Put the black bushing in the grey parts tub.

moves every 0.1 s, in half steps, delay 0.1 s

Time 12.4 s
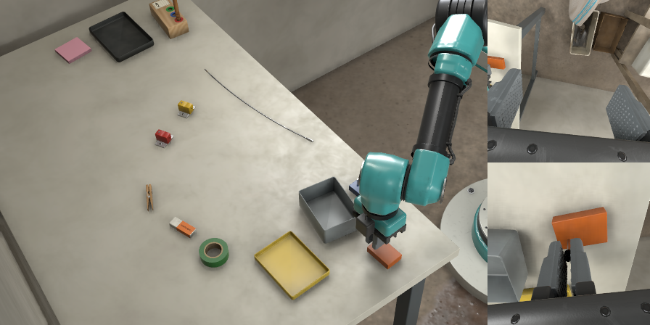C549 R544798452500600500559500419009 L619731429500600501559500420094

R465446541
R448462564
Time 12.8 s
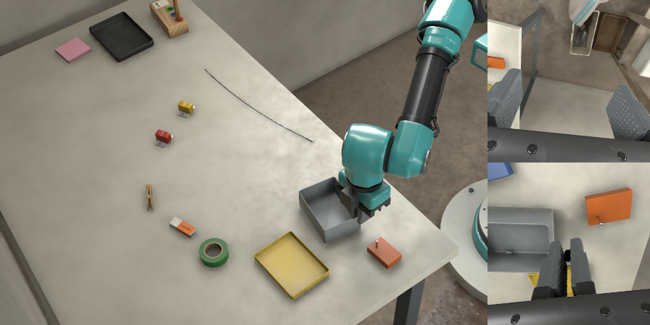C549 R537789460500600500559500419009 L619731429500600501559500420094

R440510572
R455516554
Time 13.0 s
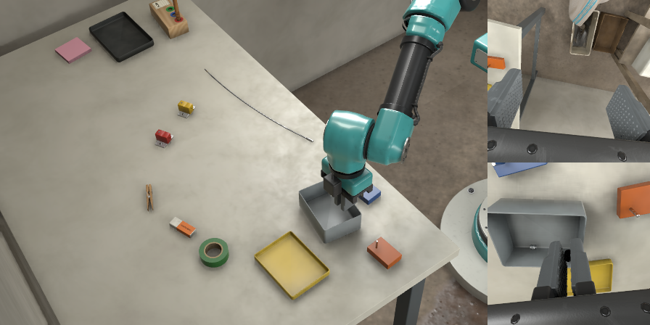C549 R528789471500600500559500419009 L619731429500600501559500420094

R470514538
R487510518
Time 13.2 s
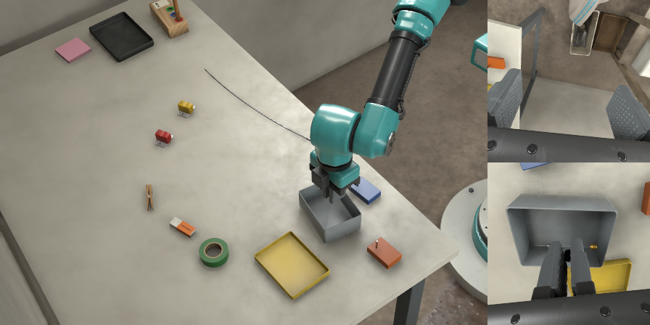C549 R524790476500600500559500419009 L619731429500600501559500420094

hold
hold
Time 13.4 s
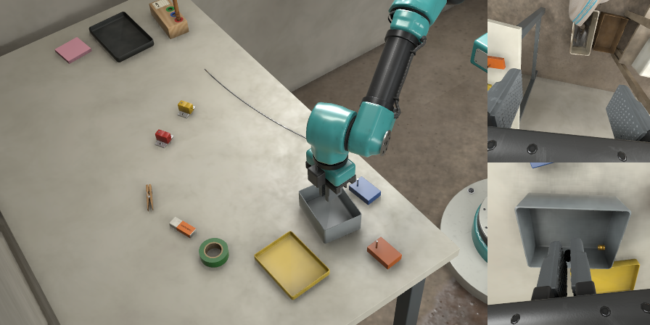C549 R522791478500600500559500419009 L619731429500600501559500420094

hold
R500510500
R500524500
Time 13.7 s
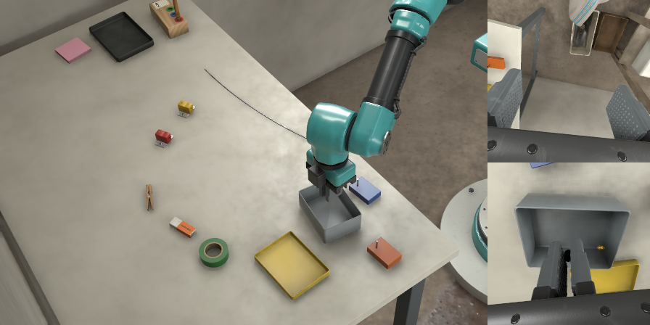C549 R523791478500600500559500419009 L619731429500600500560500420094

R500546500
R500558500
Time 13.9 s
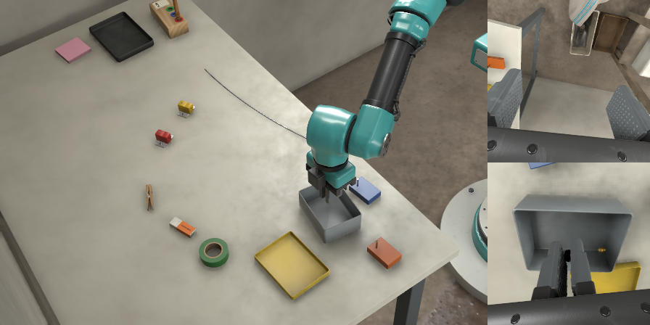C549 R523794478500600500559500419009 L619731429500600500559500420094

R500558500
R500546500
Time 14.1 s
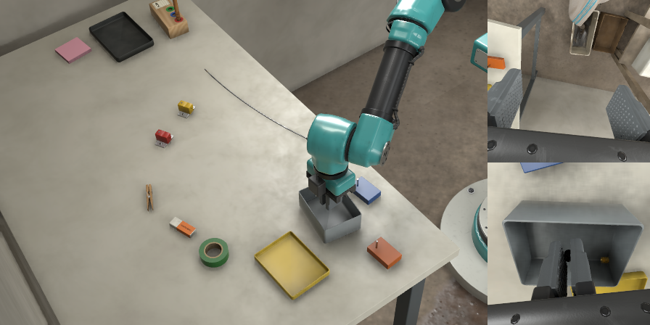C549 R523800478500600500559500419009 L619731429500600500559500420094

R500532500
R500518500
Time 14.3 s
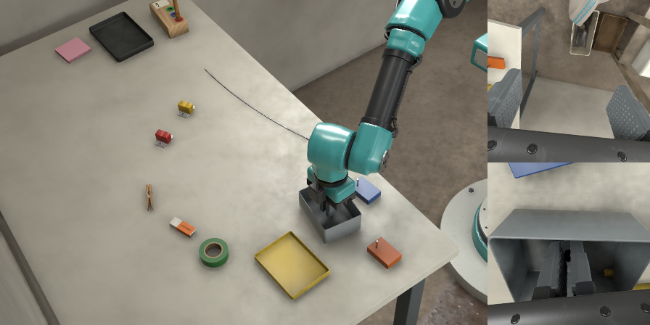C549 R523804478500600500559500419009 L619731429500600500559500420094

R500508500
hold
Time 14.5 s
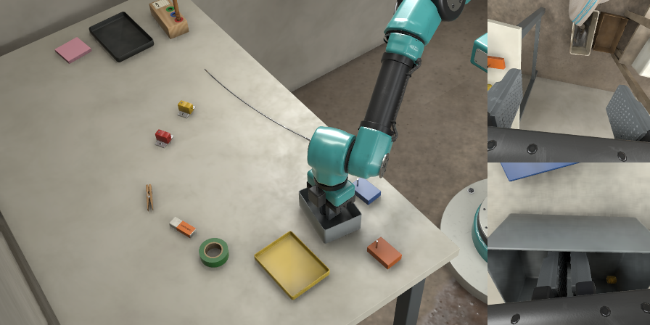C549 R523808478500600500559500419009 L619731429500600500559500420094

hold
R500500500500500500512
